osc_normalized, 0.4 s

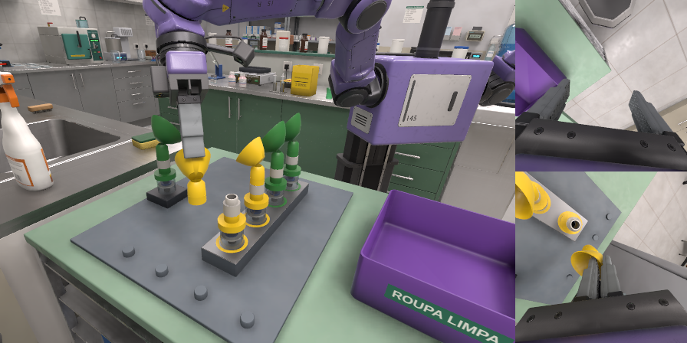R 433 -678 223, 41 5 -91, 91 11 41, 8. L 424 18 282, 0 0 -100, 0 100 0, 94. Base. Camera 810 -666 371, -88 19 -44, 20 98 4

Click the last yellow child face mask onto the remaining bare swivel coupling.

[-0.035, 0.128, 0.023, 0.010, -0.002, 0.452, 1.00, 0.000, 0.000, 0.000, 0.000, 0.000, 0.000, -1.00, 0.000, 0.000, 0.000]
